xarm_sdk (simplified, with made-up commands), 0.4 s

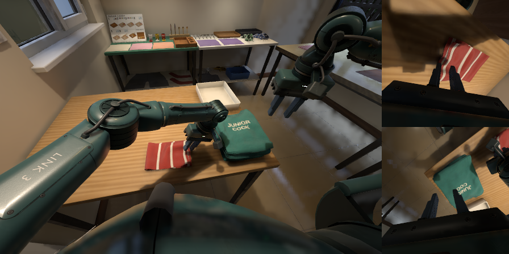R 375 -331 1051, 9 -1 -100, 35 94 3, 36. L 443 -64 838, 1 46 -89, -14 88 45, 20. Base. Head -10 46. Camera 109 -14 1316, 68 -12 -72, -17 -99 0
right.set_servo_cartesian([375.0, -331.2, 1051.4, 178.5, 4.8, 159.4])
right.set_gripper_position(280)
left.set_servo_cartesian([443.5, -64.3, 838.3, 153.2, 4.0, -173.0])
left.set_gripper_position(156)
base.move(0.0, 0.0, 0.0)
head.move(-9.9, 46.1)

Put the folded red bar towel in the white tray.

right.set_servo_cartesian([375.0, -331.0, 1051.7, 178.5, 4.8, 159.4])
left.set_servo_cartesian([440.6, -71.4, 877.9, 163.4, 2.2, -173.2])
